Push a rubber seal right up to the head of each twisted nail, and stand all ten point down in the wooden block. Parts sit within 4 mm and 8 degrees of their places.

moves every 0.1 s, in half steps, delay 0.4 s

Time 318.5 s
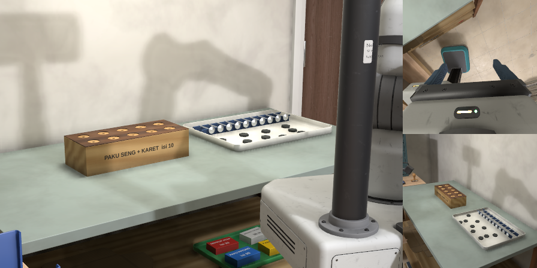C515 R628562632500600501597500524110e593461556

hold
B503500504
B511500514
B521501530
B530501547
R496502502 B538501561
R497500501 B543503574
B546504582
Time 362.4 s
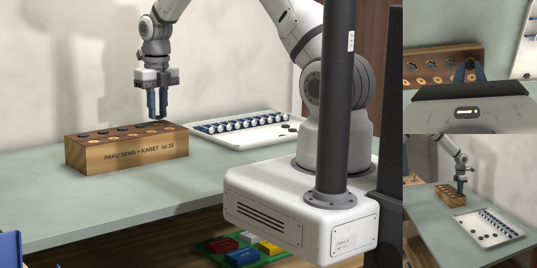C515 R470601680500600500582500557022e518487622

R501520502
R500514502
R500506500
R500502498502500500510
R500500498500500500509
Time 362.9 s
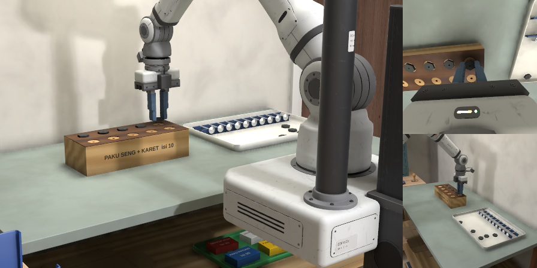C515 R471604680500600500582500557022e517489623

R500500500500500500500
hold
hold
hold
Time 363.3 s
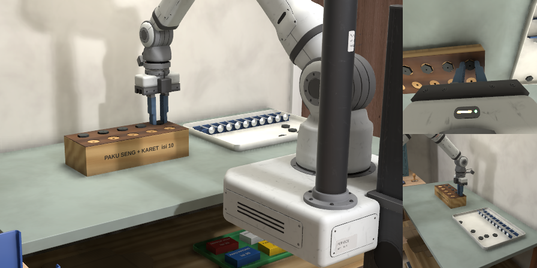C515 R471605680500600500582500557028e517489623

R502484500500502500500
R508466502500504500500
R538460512500506500500
R573468522500508500500
R595482532500510500500
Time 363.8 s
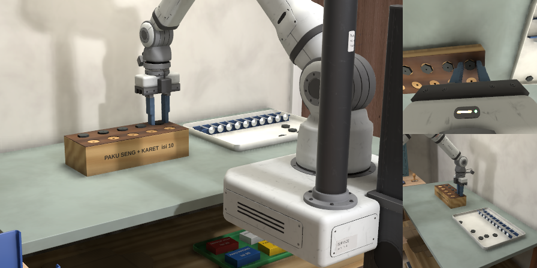C515 R471605680500600500582500557031e517489623

R605494535500510500500
R609500534500510500500
R609500536500510500500
R609500536500512500500
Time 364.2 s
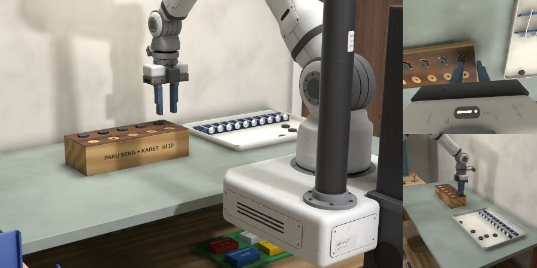C515 R481598684500600500585500553031e526483622

R607500535500512498500
R607498535500510498500
R607498535500510500500
R609500536500510500500
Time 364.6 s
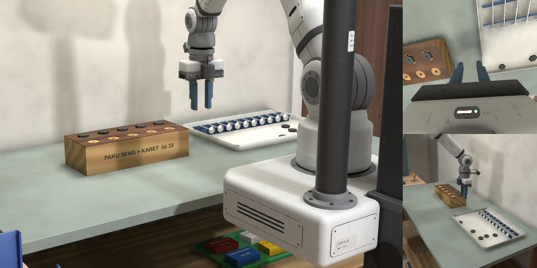C515 R505597691499600500589501546031e537481625

R609504536500510498500
R605514535500510498500
R599528533500510500500
R584552527
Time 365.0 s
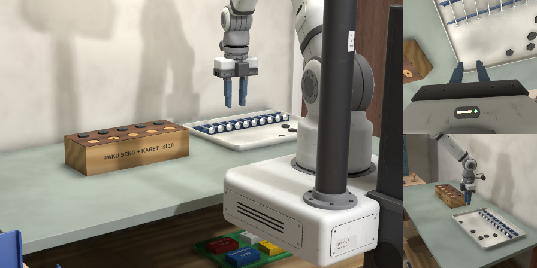C515 R528597699499600500592501538031e548481629

R563570520500504498500
R534566511
R513548505
R502522500
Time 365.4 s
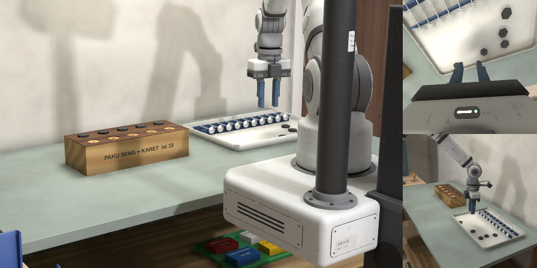C515 R550602706499600500595501532031e558485636

hold
R498500500
hold
R500500500
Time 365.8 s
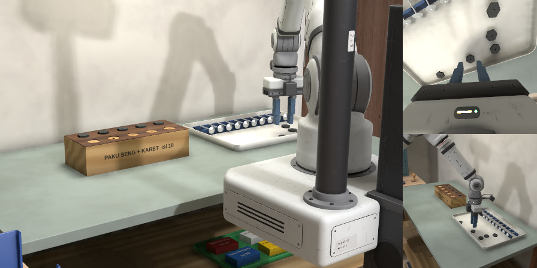C515 R557614709500600500595500531031e560491641

hold
hold
R500498500
hold
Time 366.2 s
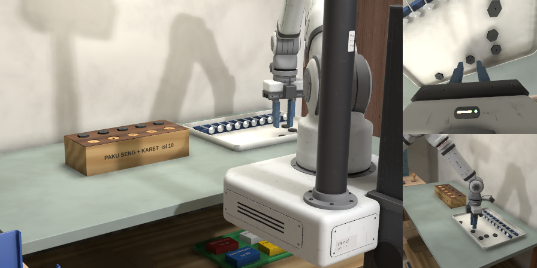C515 R557615708500600500595500531031e560491641

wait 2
R502508500
R502518500
R502526500500498500500
R502530499
R502526499
R500518500
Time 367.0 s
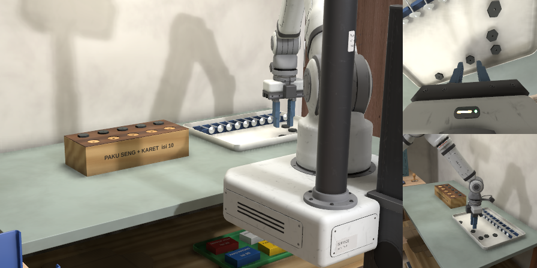C515 R557616709500600500595500531031e560492642

R500510500
hold
hold
R500498500500500500486
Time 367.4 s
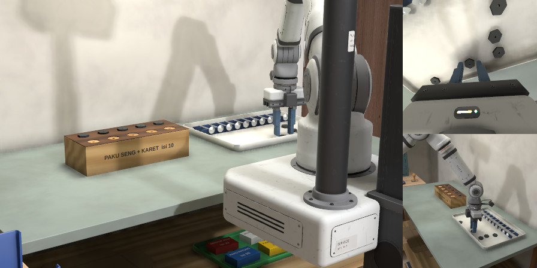C515 R558621709500600500595500531031e560495645

hold
hold
hold
hold
hold
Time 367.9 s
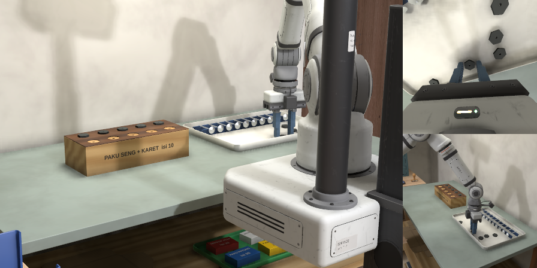C515 R557622709500600500595500531031e560495645

hold
R500500500500500500494
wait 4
R500484500
R499464498
R495434495500498500500
R485412492500496500500
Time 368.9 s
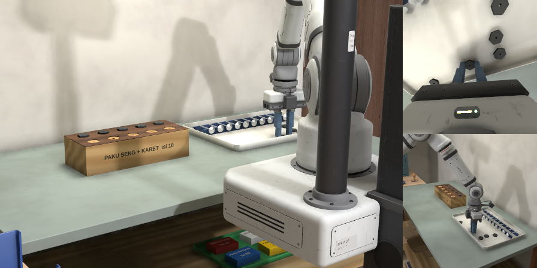C515 R557622709500600500595500531022e560495645

R464410479500494500500
R443424465500494500500
R424450456500494500500
R412474449498494501500
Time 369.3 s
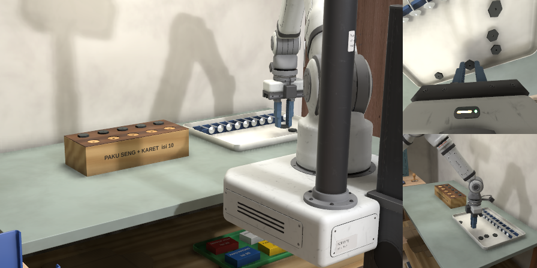C515 R556609708500600500594500533022e559488638

R406490446498494501500
R406496446500494500500
R406500446500494500500
R406500446500494502500
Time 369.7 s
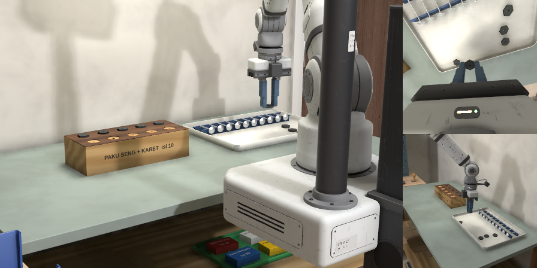C515 R540598699500600500593500537022e552479628

R406500447500494502500
R406500447500494500500
R405500445500494500500
R405500445500494502500
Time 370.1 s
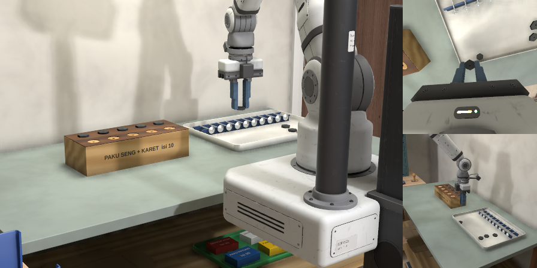C515 R520597687500600500591500541022e543476621

R406500446500494502500
R406500446500494500500
R406500446500494500500
R406500446500494502500
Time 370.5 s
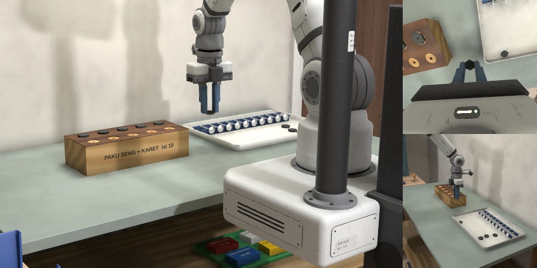C515 R499597675500600501589499545022e534475616

R406498447500494502500
R406498447500494502500
R406500446498494500500
R406500446498494500500
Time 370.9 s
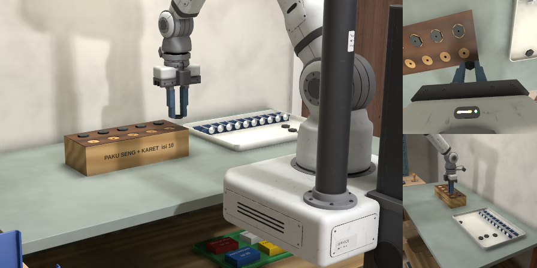C515 R479597663500600501587499549022e524476611

R404500447500494502500
R406500446500494502500
R408502448500494500500
R415506452500496500500
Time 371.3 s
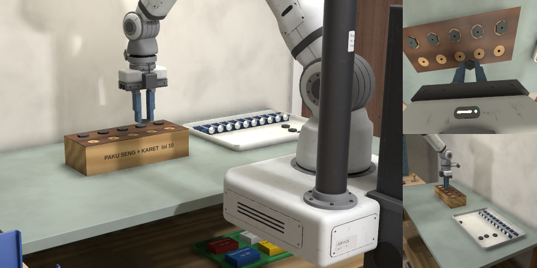C515 R458597652501600500585499553022e514480606

R440514466
R469520482500498502500
R489514493
hold
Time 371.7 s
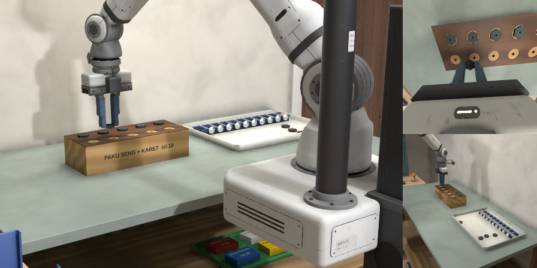C515 R438598640501600500583499556022e503485601

hold
R502500500
hold
hold
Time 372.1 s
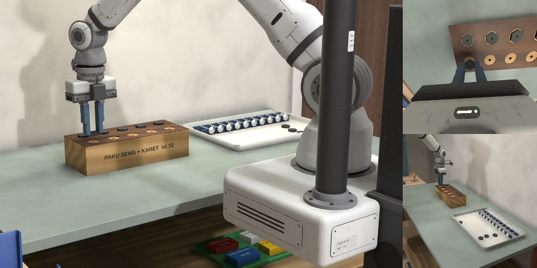C515 R434601638500600500582500557022e500488601

R500510500
R500520500
R500522500
R500514500
R500506500
R500504500500500500510
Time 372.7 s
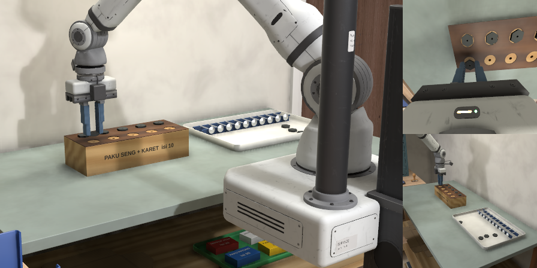C515 R434602638500600500582500557022e499489602

R500502500500500500509
hold
hold
hold
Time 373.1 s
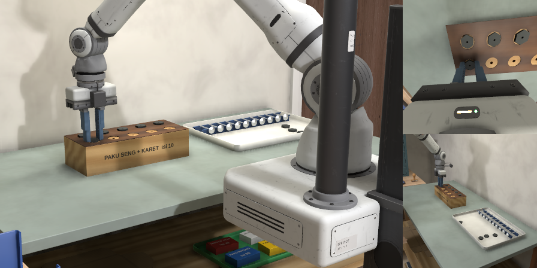C515 R434605638500600500582500557022e499490602

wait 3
R500502498
hold
hold
R500486498500498500500
R506470501500496500500
R530460520500494500500
R560466540500492500500
R579480555500490500500
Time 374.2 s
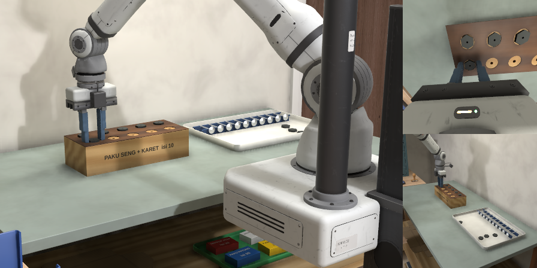C515 R434605638500600500582500557031e499489602

R588492559500490500500
R592498560500490498500
R592500560500490498500
R592500562500490500500
